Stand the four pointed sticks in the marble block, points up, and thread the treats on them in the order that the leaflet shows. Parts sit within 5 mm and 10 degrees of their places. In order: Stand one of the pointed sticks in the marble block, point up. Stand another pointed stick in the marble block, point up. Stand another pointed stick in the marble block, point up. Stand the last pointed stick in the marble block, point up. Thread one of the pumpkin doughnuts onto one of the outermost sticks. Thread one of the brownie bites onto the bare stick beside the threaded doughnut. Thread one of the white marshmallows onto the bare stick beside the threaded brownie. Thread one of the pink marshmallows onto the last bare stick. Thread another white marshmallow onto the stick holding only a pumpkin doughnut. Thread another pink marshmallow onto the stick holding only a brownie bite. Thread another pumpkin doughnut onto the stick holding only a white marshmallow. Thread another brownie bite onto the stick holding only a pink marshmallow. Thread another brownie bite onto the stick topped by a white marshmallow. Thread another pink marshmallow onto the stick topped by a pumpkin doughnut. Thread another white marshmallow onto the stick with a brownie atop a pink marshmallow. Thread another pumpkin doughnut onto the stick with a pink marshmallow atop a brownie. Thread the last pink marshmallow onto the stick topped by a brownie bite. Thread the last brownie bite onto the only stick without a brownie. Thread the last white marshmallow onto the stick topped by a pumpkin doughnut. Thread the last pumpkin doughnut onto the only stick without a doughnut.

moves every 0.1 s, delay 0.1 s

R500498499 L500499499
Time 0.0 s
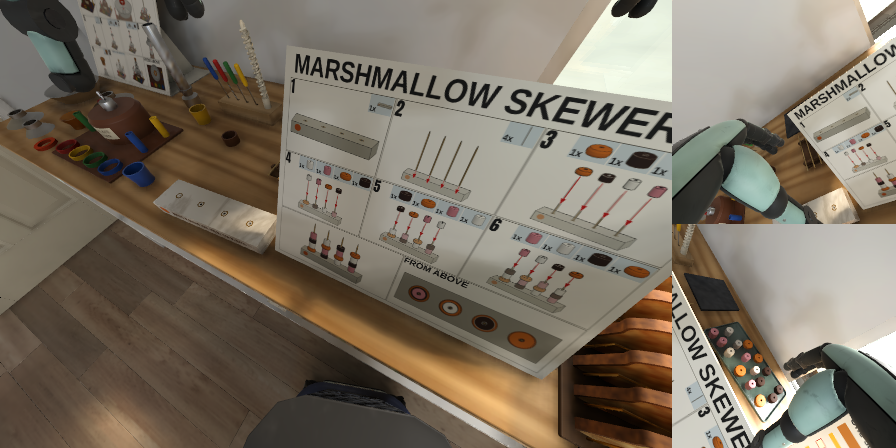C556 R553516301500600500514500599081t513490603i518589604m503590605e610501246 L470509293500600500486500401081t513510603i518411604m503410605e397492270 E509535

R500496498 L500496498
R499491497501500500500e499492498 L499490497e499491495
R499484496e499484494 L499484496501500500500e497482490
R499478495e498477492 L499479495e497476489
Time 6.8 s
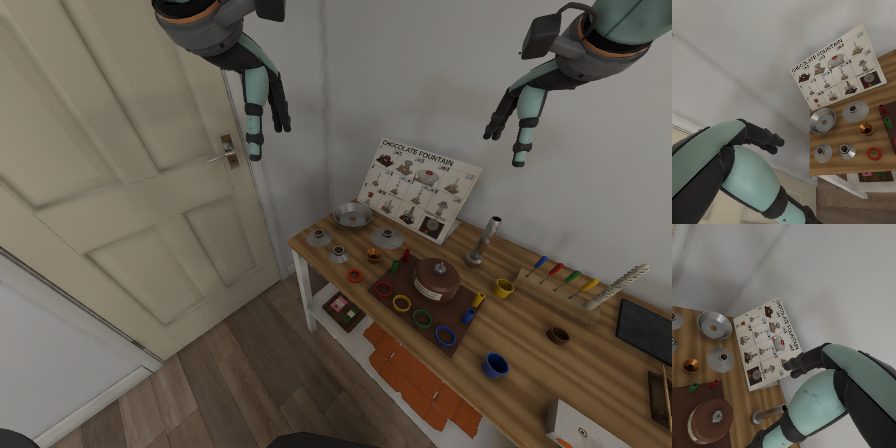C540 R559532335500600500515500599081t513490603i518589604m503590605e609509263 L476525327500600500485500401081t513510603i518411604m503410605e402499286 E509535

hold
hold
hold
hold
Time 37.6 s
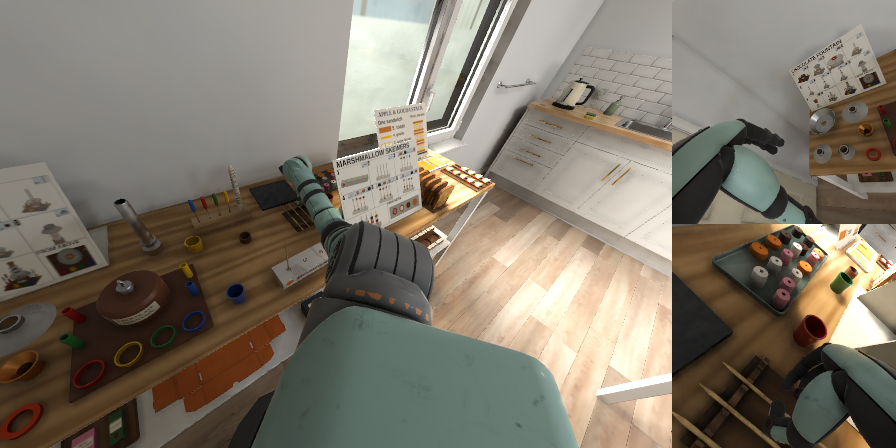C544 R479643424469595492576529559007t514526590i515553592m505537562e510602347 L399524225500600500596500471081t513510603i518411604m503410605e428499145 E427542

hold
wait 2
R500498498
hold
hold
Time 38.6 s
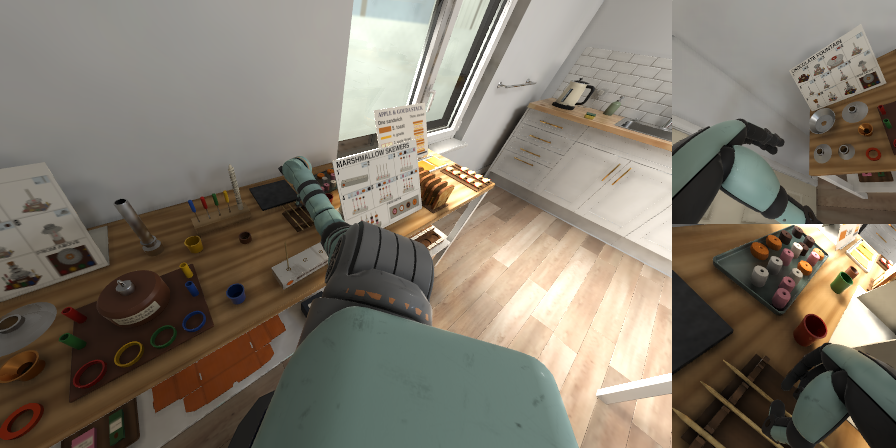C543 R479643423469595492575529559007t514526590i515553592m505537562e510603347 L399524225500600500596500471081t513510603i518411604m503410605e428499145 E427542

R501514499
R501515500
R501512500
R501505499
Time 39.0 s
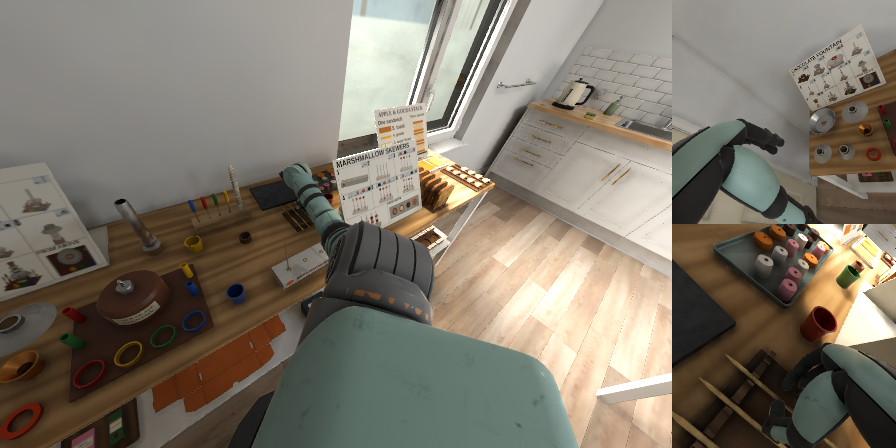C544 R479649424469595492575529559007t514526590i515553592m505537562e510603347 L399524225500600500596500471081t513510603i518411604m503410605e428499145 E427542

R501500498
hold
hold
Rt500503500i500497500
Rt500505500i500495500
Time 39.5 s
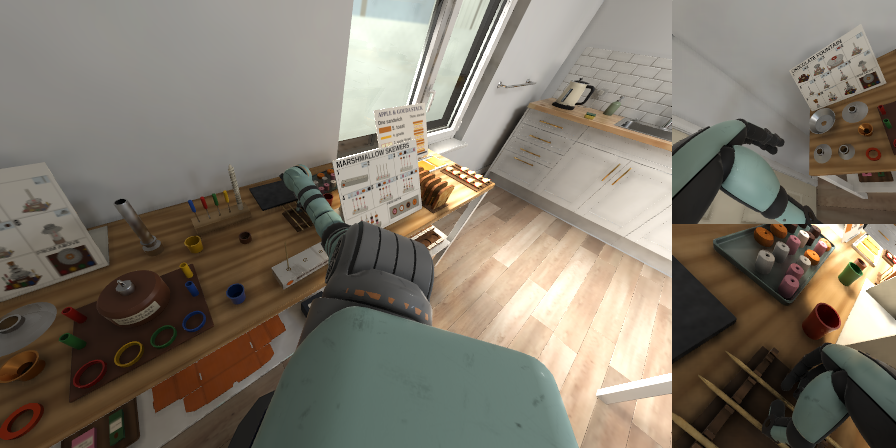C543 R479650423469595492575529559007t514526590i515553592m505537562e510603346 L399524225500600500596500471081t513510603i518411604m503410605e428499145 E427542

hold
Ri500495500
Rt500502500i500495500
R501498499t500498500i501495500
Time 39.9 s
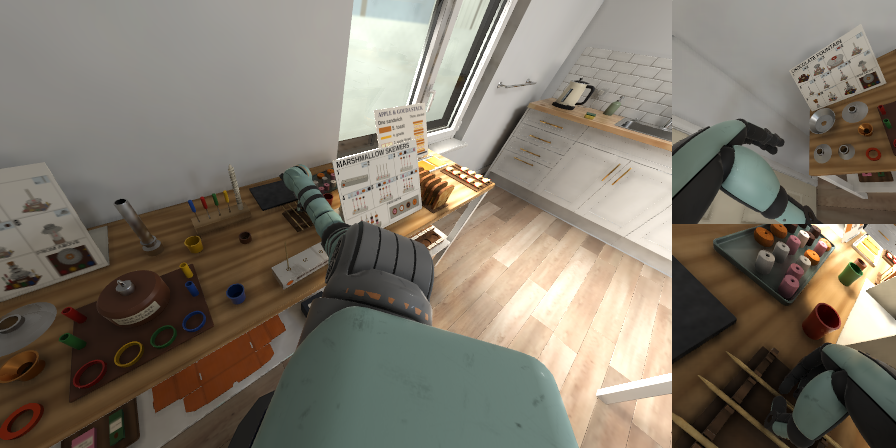C543 R479650423469595492575529559000t514530591i515548592m505537562e510603346 L399524225500600500596500471081t513510603i518411604m503410605e428499145 E427542

Rt500498500i500499500
Rt500501499i500499499m500500499
Rt501504498i501497498m500500497
R500495499i501497498
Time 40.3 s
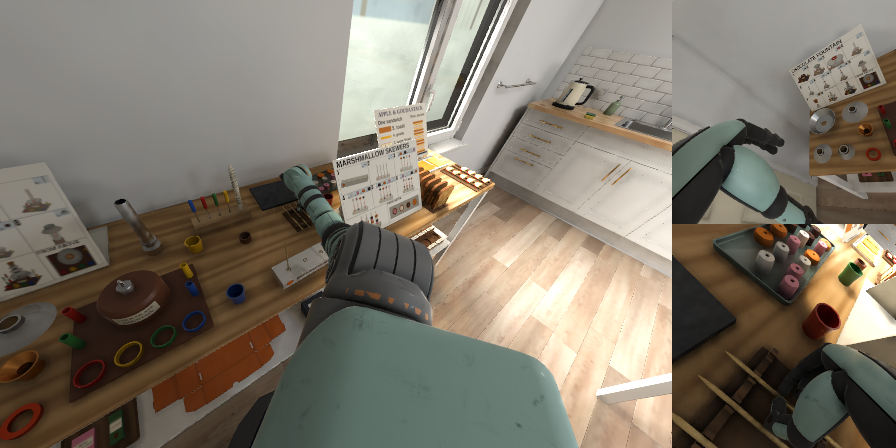C544 R479650423469595492575529559000t514530590i516545591m506537562e510603346 L399524225500600500596500471081t513510603i518411604m503410605e428499145 E427542

R500491499t500500501i500501500m500500501
R501488499t500501500i500499500m500500502
R501486499m500500499
R501487498t500502499i500498499m500500497
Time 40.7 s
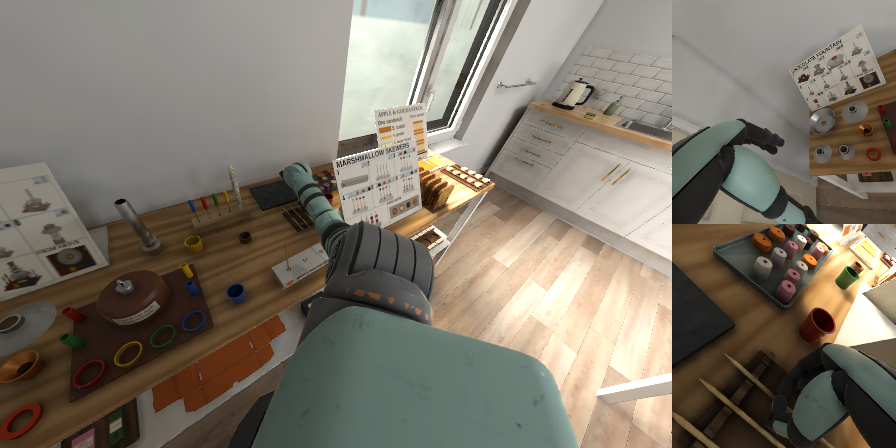C544 R479647424469595492575529559000t515531590i516544591m506536561e510603346 L399524225500600500596500471081t513510603i518411604m503410605e428499145 E427542

R500489498t500502499i500498499
R500493499t500502499m500500497
hold
Rt500502500
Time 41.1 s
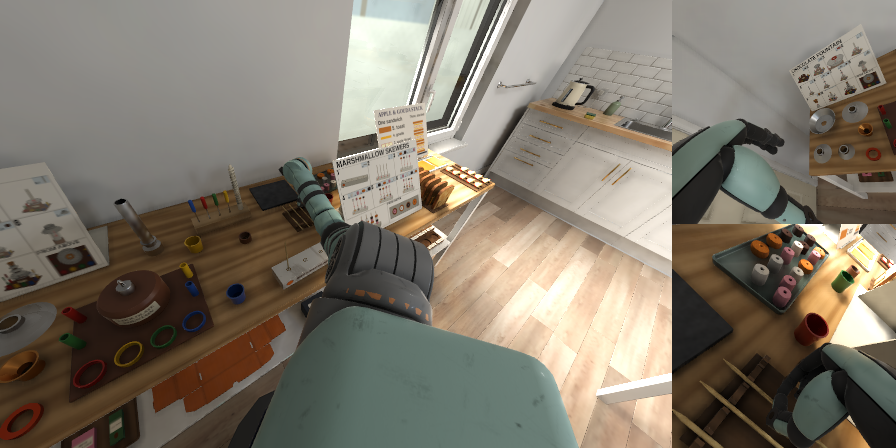C543 R479644423469595492575529559000t515532589i516542590m506537557e510603347 L399524225500600500596500471081t513510603i518411604m503410605e428499145 E427542

Rm500500499
Rt500501500i500501500
Rt500497500i499505501m500500502
Rt500494501i499509501m500498504
Rt500494501i499509501
Rm500499503
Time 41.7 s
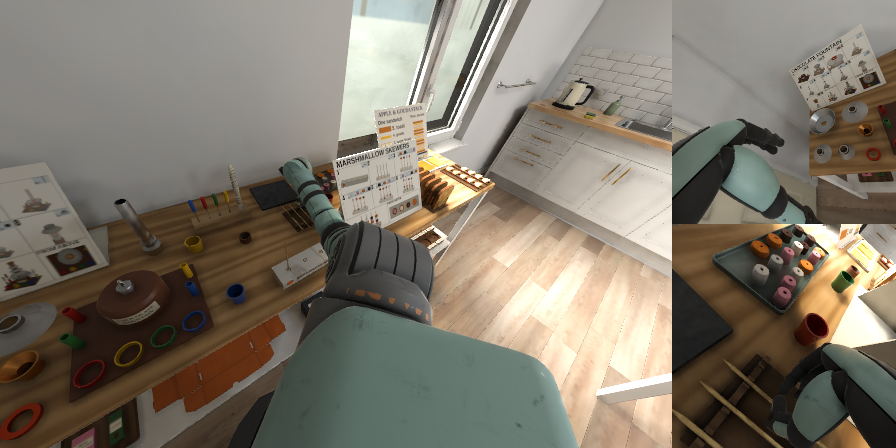C543 R479644423469595492575529559000t515529590i515549591m506535559e510603347 L399524225500600500596500471081t513510603i518411604m503410605e428499145 E427542

Rm499502503
Rt500499500
hold
hold
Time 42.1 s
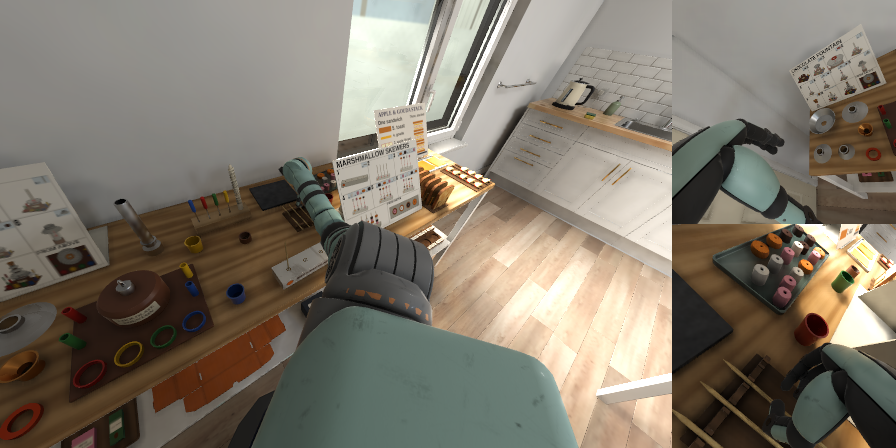C543 R479644423469595492575529559006t515526591i515553592m505537562e510603347 L399524225500600500596500471081t513510603i518411604m503410605e428499145 E427542

hold
R501505499500501500500
R501512499
R500513499
R500510499
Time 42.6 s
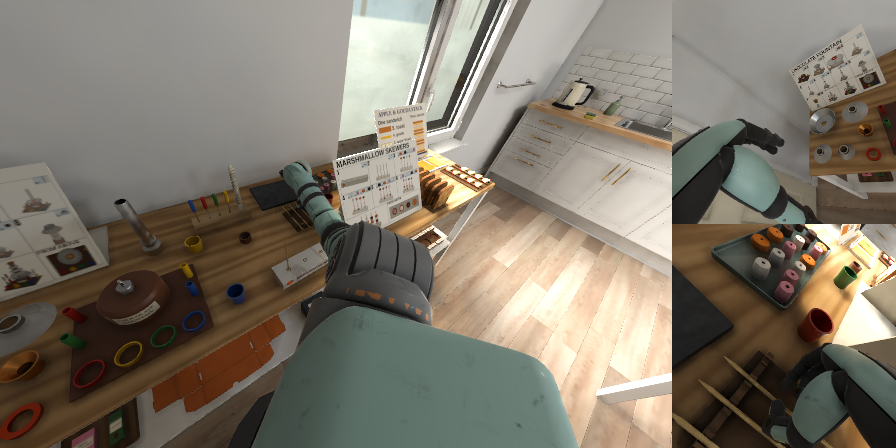C543 R479648424469595492576529558006t515526591i515553592m505537562e510603347 L399524225500600500596500471081t513510603i518411604m503410605e428499145 E427542

R501504499
hold
hold
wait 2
Rt500505500i500495500
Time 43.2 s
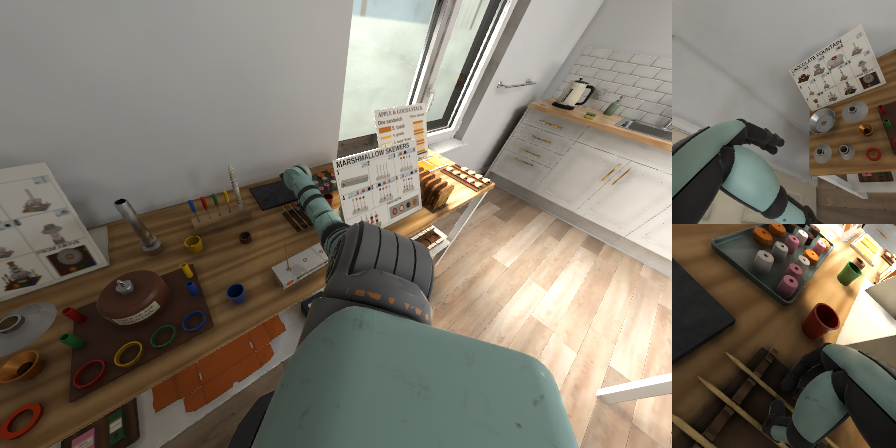C543 R479650424469595492576529558006t515526591i515553592m505537562e510603346 L399524225500600500596500471081t513510603i518411604m503410605e428499145 E427542

hold
Ri500495500
Rt500503500i501494500
Rt500498500i501494500
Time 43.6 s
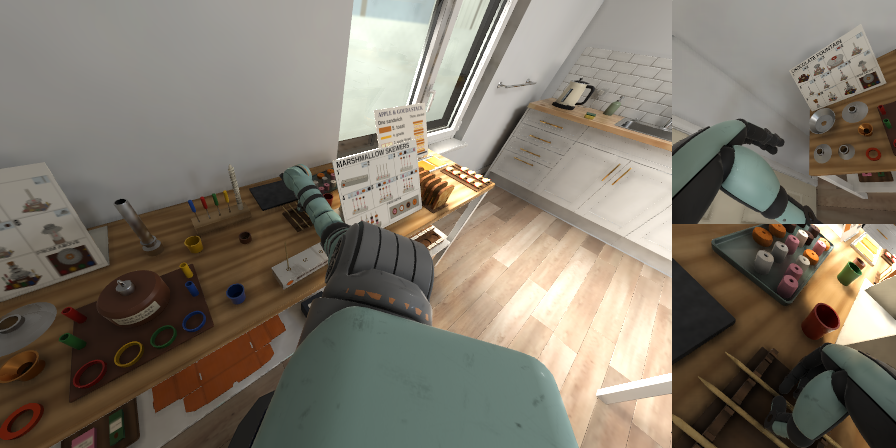C543 R479650424469595492576529558000t515530591i515549592m505537562e510603346 L399524225500600500596500471081t513510603i518411604m503410605e428499145 E427542

Ri501494499
Rt500500499i500499498m500500499
Rt500505498i500497498m500500497
R500496499
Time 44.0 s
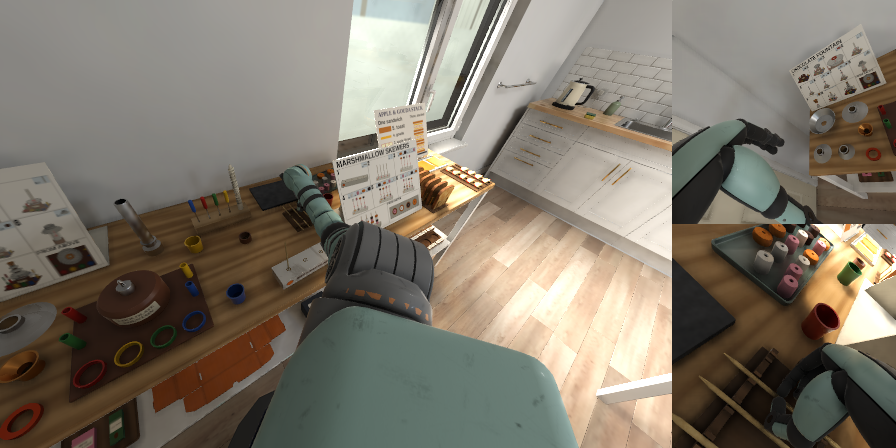C544 R479650424469595492576529558000t515530590i516544591m505537562e510603346 L399524225500600500596500471081t513510603i518411604m503410605e428499145 E427542

R500494498500501500500m500500497
R501490498m500500497
R501487499
R500486499m500500497
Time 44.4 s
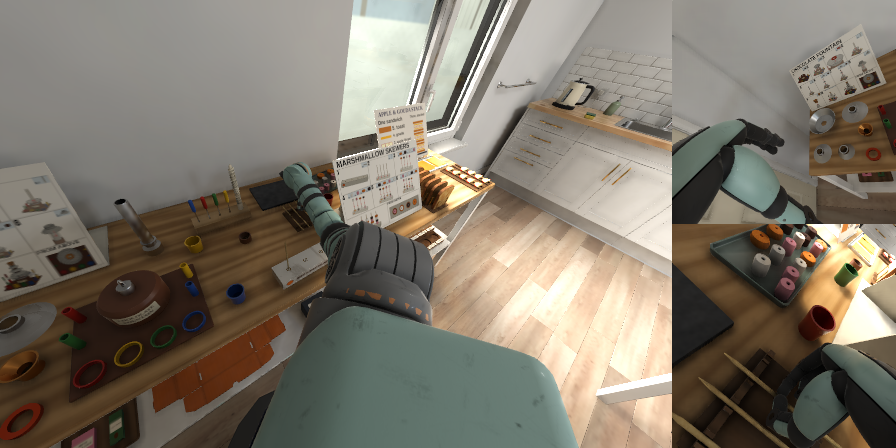C544 R479647423469595493576529557000t514532590i516543591m505537558e510603346 L399524225500600500596500471081t513510603i518411604m503410605e428499145 E427542

R500487499
R500490499
hold
hold
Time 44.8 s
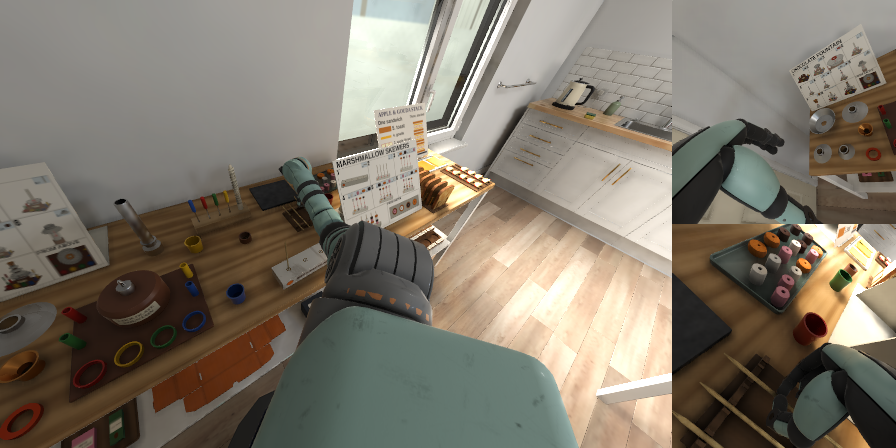C543 R479643423469595493576529557000t514532590i516543591m505537556e509603347 L399524225500600500596500471081t513510603i518411604m503410605e428499145 E427542

R501498499
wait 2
R500487497501499502500
R499477494502497505500
R498480489503495509500
R496489484505492513500
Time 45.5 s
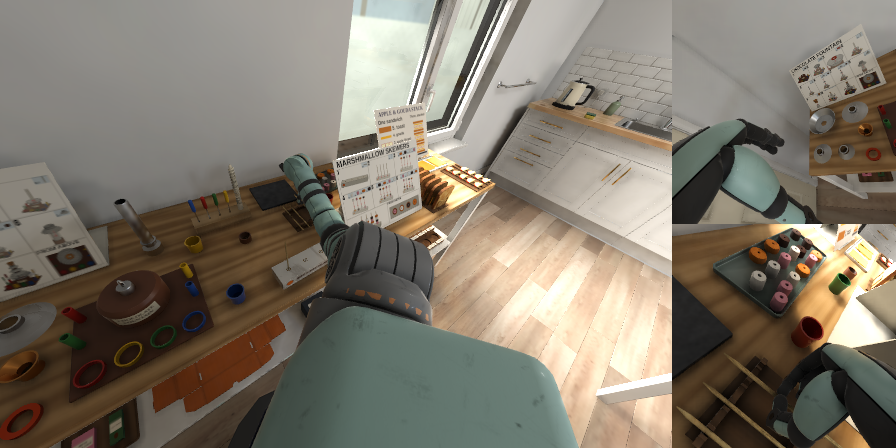C544 R478639423466594493574531559000t514532590i516543591m505537556e510604345 L399524225500600500596500471081t513510603i518411604m503410605e428499145 E427542

R496492482506491515500e523517482
R496493482506491516500
R496493483505491517500
R496494483505491516500
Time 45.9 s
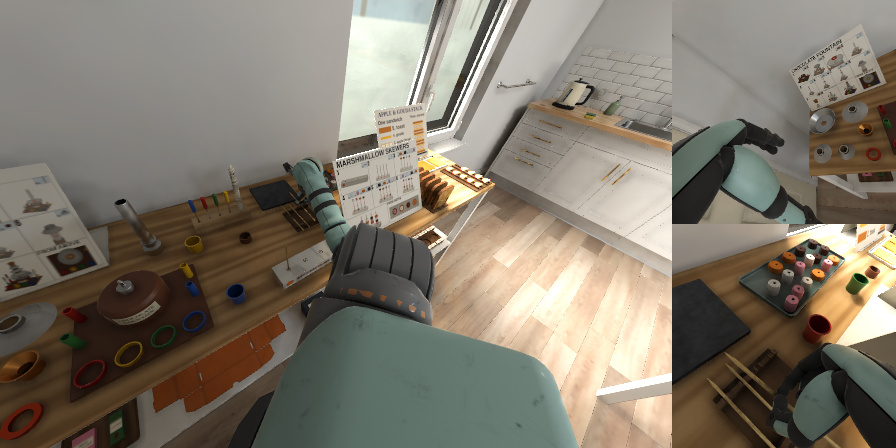C543 R476635416448585496558540571000t514532590i516543591m505537556e519612338 L399524225500600500596500471081t513510603i518411604m503410605e428499145 E427542

R495494483506491516500
R495493483506490517500
R496493483506490516500
R496494483506491516500
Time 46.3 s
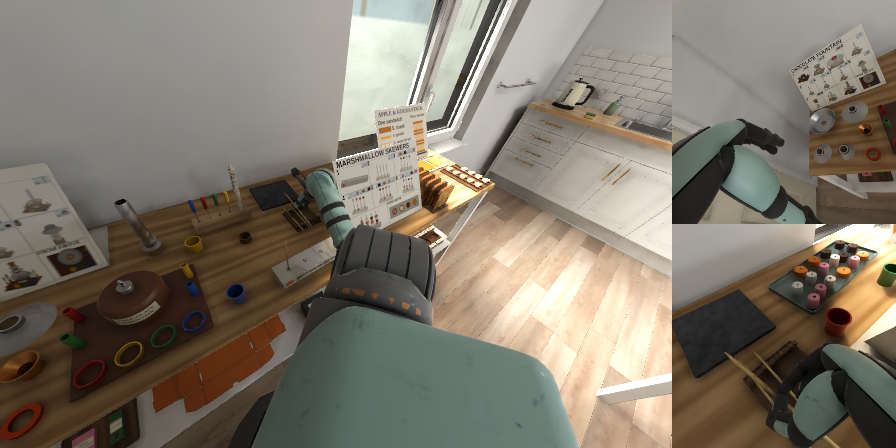C543 R473632409429570493537545581000t514532590i516543591m505537556e526617329 L399524225500600500596500471081t513510603i518411604m503410605e428499145 E427542

R495494483506491517500
R495494483506491517500
R496494482506491516500
R497493482505491516500t501502500i501497498
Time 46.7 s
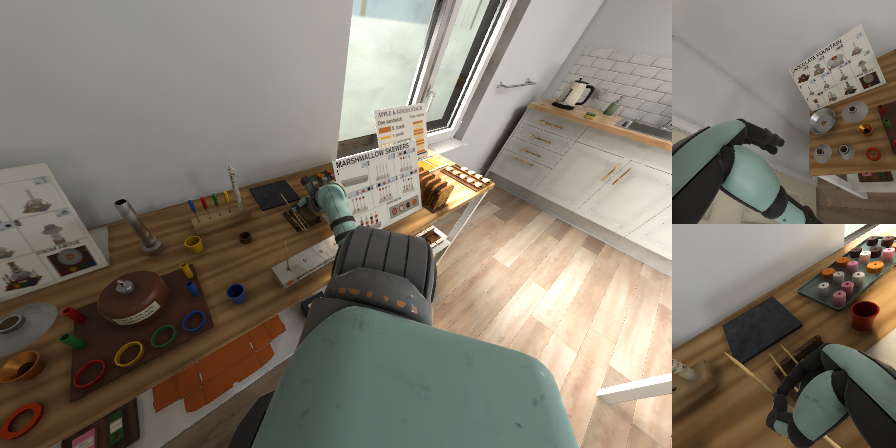C543 R470630401415552489514543589000t514532590i516543592m505537556e530621320 L399524225500600500596500471081t513510603i518411604m503410605e428499146 E427542

R500492480505491516500
R503491476506490516500e504507478
R508489472506490516500
R512487469506491517500
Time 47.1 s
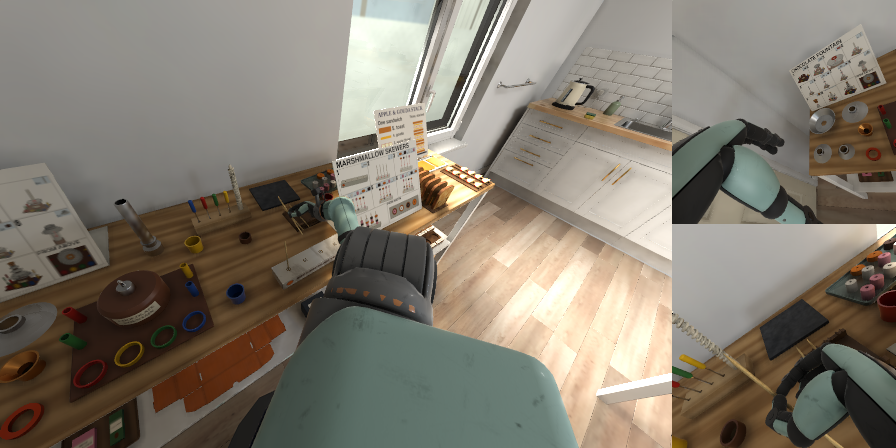C543 R469626392408533480492536593000t515532591i516543592m505537556e533624311 L399524225500600500596500471081t513510603i518411604m503410605e428499146 E427542

R517486466506491517500
R520485463506490516500
R522484461506490516500e510501471
R521487463505490516500e506500473
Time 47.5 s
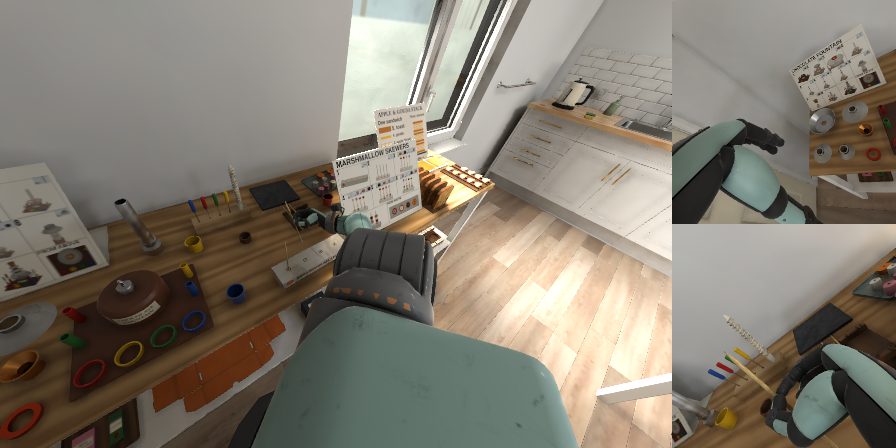C543 R476620378406512470473523594000t515532591i517543592m505537556e539625298 L399524225500600500596500471081t513510603i518411604m503410605e428499146 E427542

R515500473504492511500
R508512485502495506500
R503511493
R501503498500499501500
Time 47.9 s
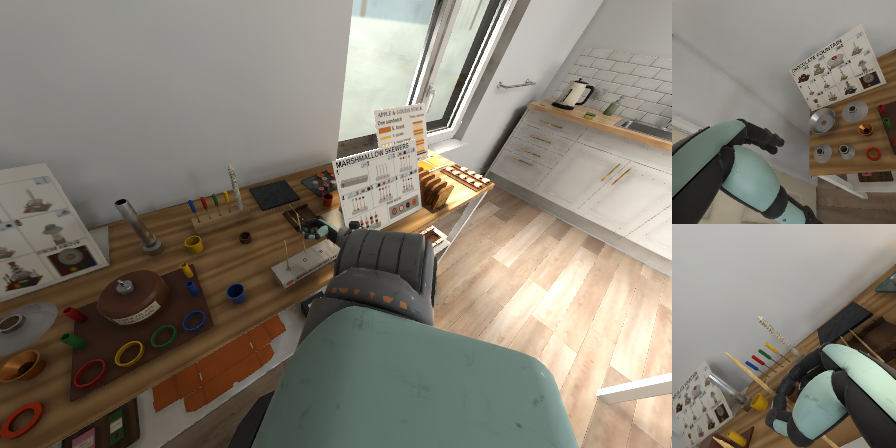C543 R482619366408499461461511591000t515532591i517543592m505537556e539625290 L398524225500600500596500471081t513510603i518411604m503410605e428499146 E427542

hold
hold
hold
hold
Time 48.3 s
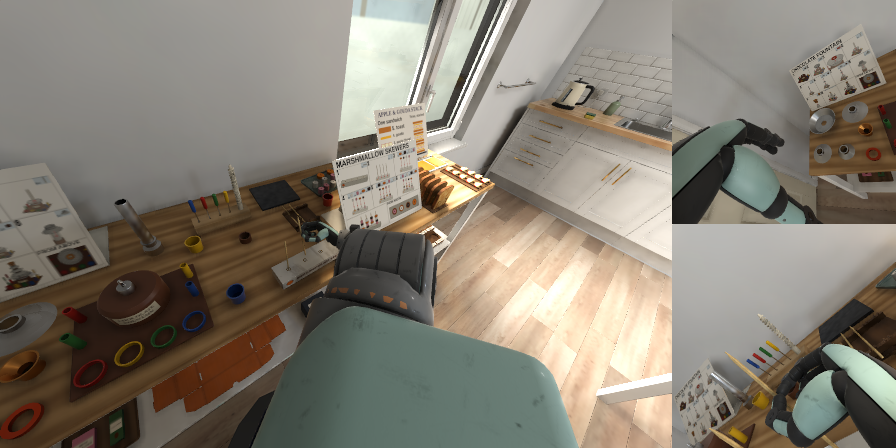C543 R482620365408498460460511591000t515532591i517543592m505537556e539625289 L398524225500600500596500471081t513510603i518411604m503410605e428499146 E427542

R501499500
hold
hold
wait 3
R502497502502500501500
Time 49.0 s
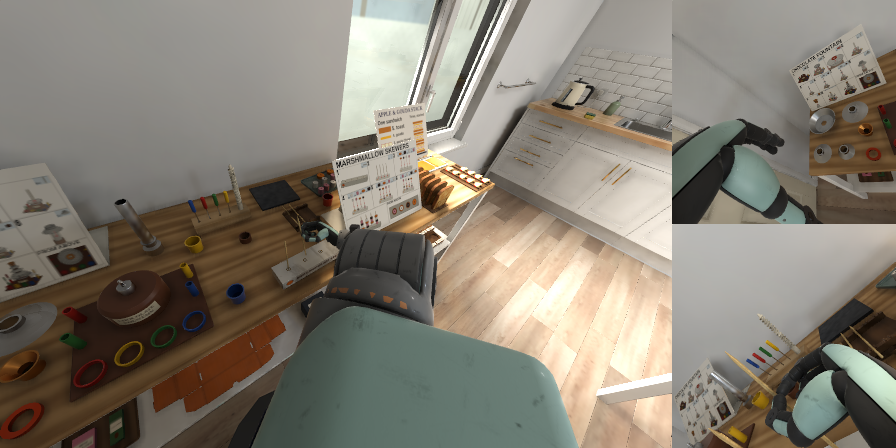C543 R482620365408498460460511591000t515532591i517543592m505537556e539625289 L398524225500600500596500471081t513510603i518411604m503410605e428499146 E427542

R502497503503500502500
R501497502502500501500
hold
hold
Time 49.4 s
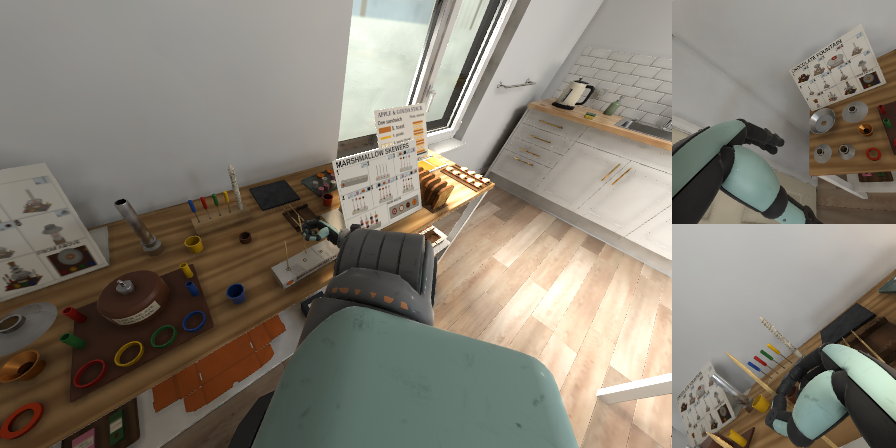C543 R483620367408498460460508591000t515532591i517543592m505537556e539626290 L398524225500600500596500471081t513510603i518411604m503410605e428499146 E427542

hold
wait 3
R502502495
R502504491
R502504490
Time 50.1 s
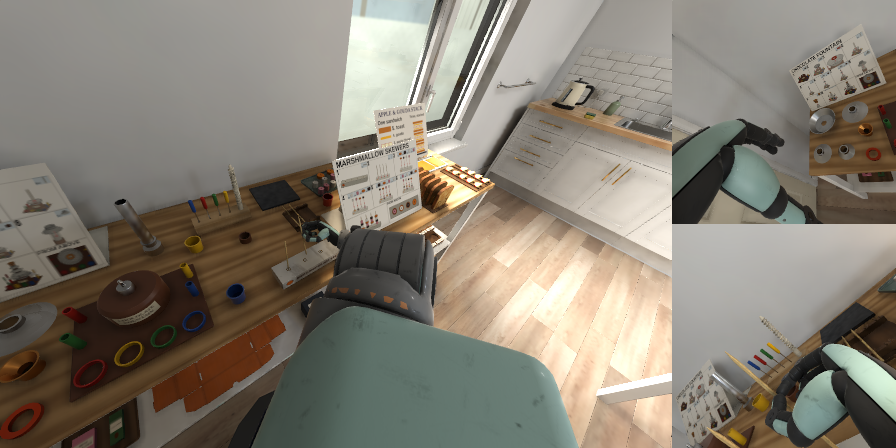C543 R483621365408498460460508591000t515532591i517543592m505537556e539626289 L398524225500600500596500471081t513510603i518411604m503410605e428499146 E427542

R502503491e504499492
R501502495e507498496
R500501498e506498499
R499501499
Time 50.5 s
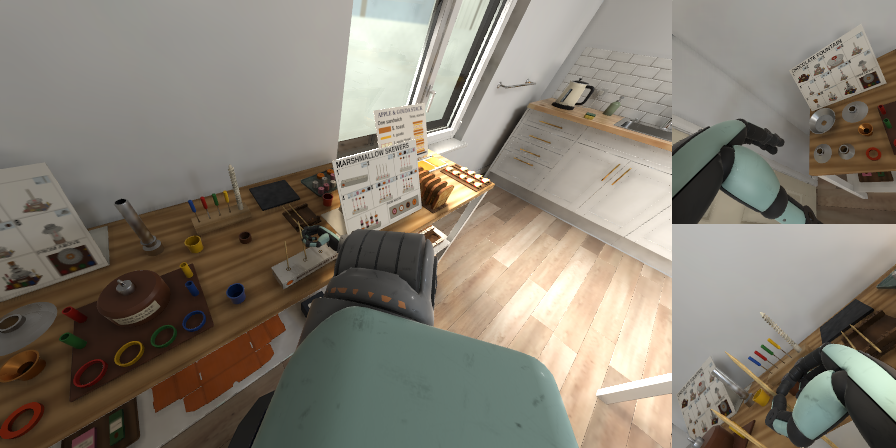C543 R483623363408498460460508591000t515532591i517543592m505537556e540625286 L398524225500600500596500471081t513510603i518411604m503410605e428499146 E427542

R499501500
R499501500
R499501500
R499501500
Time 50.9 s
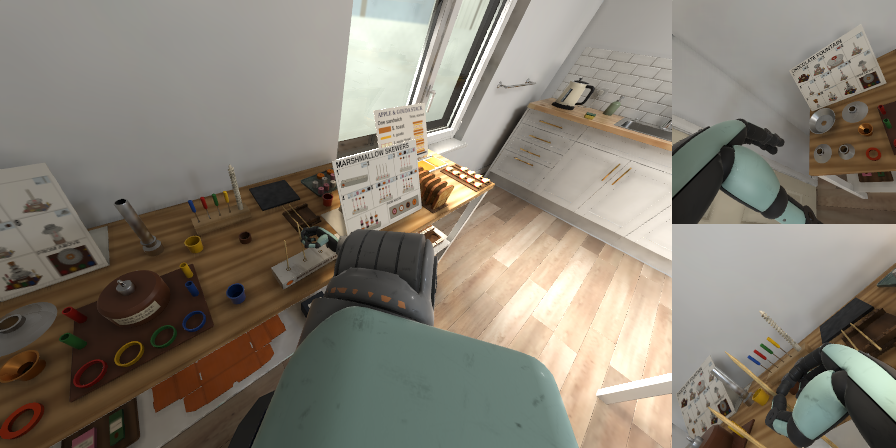C543 R482624363408498460460508591000t515532591i517543592m505537556e541625286 L398524225500600500596500471081t513510603i518411604m503410605e428499146 E427542

R499501500
R502501499
R504501499
R503500499
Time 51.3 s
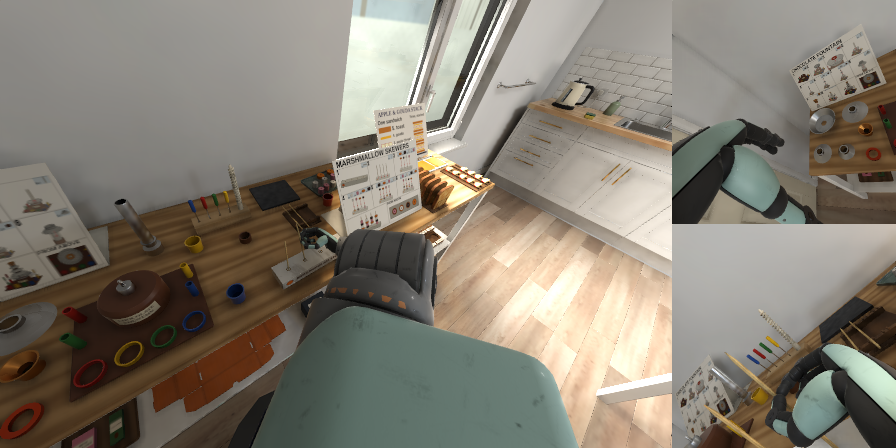C543 R482625363408498460460508591000t515532591i517543591m505537556e540625286 L398524225500600500596500471081t513510603i518411604m503410605e428499146 E427542

hold
hold
R502500499501500502500
R504501499501500504500e503499499
R504501499501500504500e506498500
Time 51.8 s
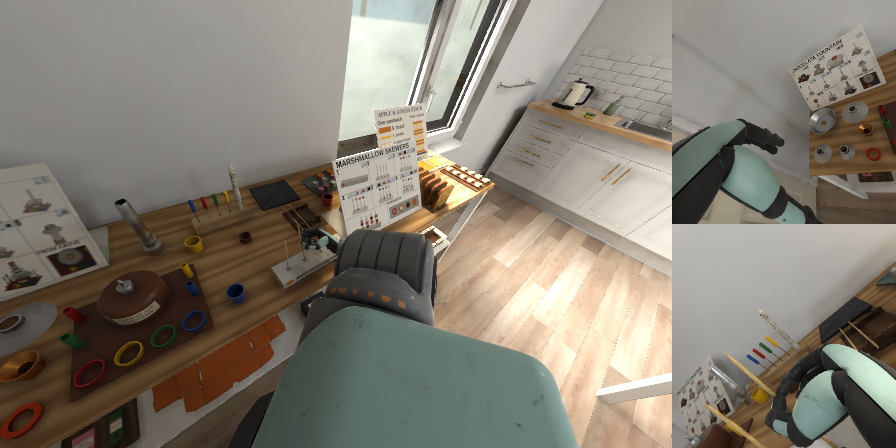C543 R483625362409497460460507591000t515532591i517543591m505537556e540625286 L398524225500600500596500471081t513510603i518411604m503410605e428499146 E427542

R504501498501500504500e504499500
R504502498501500505500e501500500
R504504499501500505500
R503508499501500504500
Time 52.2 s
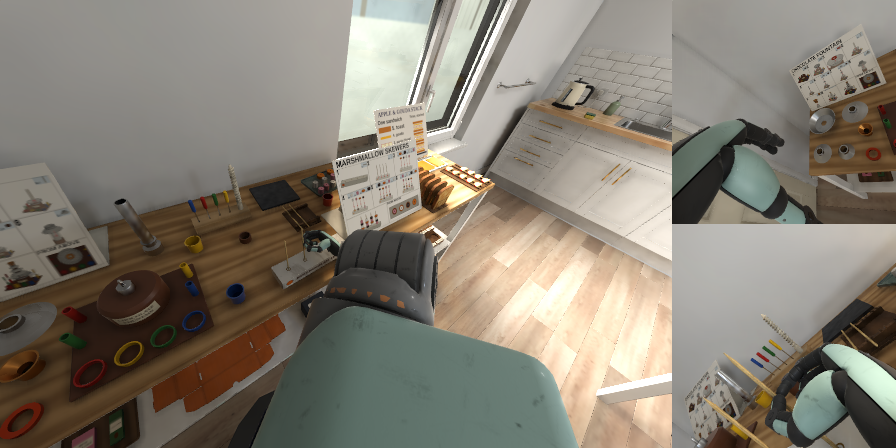C543 R484626362409492460459503591000t515531591i517543591m505537556e542625286 L398524225500600500596500471081t513510603i518411604m503410605e428499146 E427542

R503511499501500504500
R502507499
hold
hold
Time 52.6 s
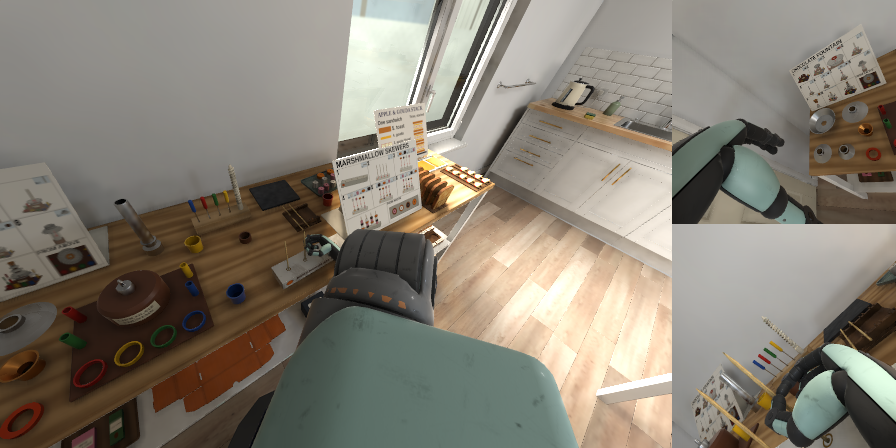C543 R485630362409487460459500591000t515531591i517543591m505537556e540625287 L398524225500600500596500471081t513510603i518411604m503410605e428499146 E427542

hold
Rt500501499i500499499
Rt501500500i500499500
Rt500499500i500501500
Rt500498500i500502500
Rt500497500i500503500
Rt499494500i499508500m500500502
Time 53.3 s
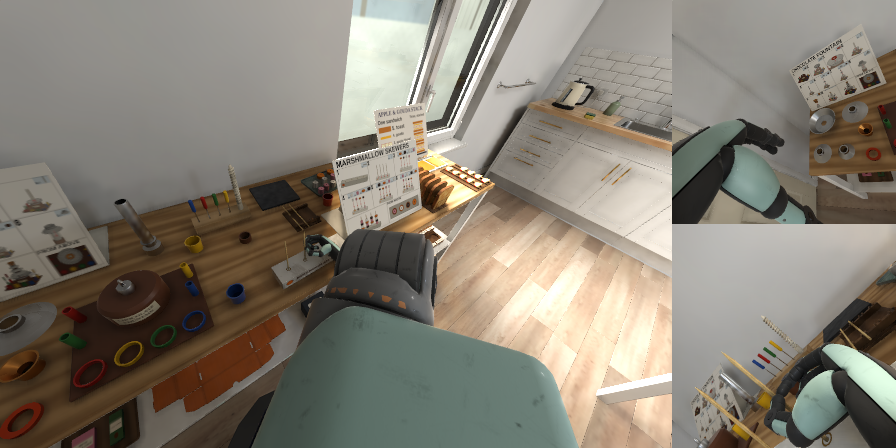C543 R485630362409487460459500591000t516530591i517544591m505537556e540625287 L398524225500600500596500471081t513510603i518411604m503410605e428499146 E427542

Rt499496499i498508500m500500504
Rm500500505
Rm500500504
hold
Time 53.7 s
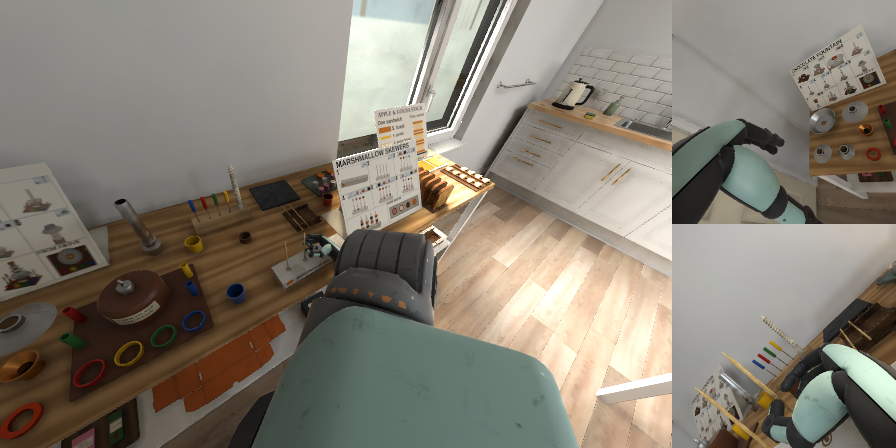C543 R485630362409487460459500591006t515526590i515552591m505537559e540625287 L398524225500600500596500471081t513510603i518411604m503410605e428499146 E427542

R507498504m500500502
R519496510500501499500
R518491520498503495500
R505485531496505490500
